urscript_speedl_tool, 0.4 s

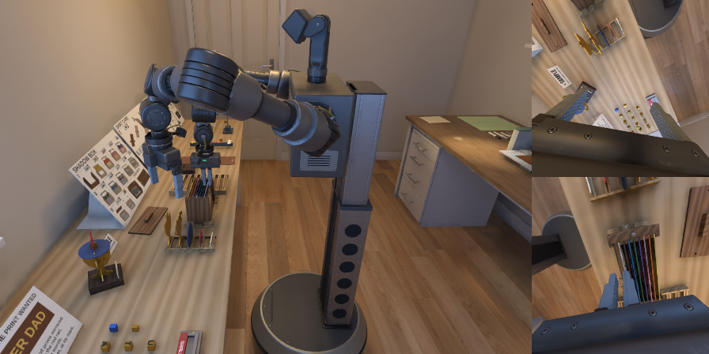R -229 631 1144, 0 100 0, -100 0 -3, 10. L -275 454 796, 0 100 0, 76 0 -66, 110. Base. Camera 793, 0 47 88, 100 -1 0

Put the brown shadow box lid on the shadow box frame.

speedl(in_tool([-0.001, 0.000, -0.082, 0.00, 0.00, 0.00]), a=5) # right
rq_move(232) # right
speedl(in_tool([0.000, 0.000, 0.000, 0.00, 0.00, 0.00]), a=5) # left
rq_move(0) # left
set_base([0.000, 0.000, 0.000])
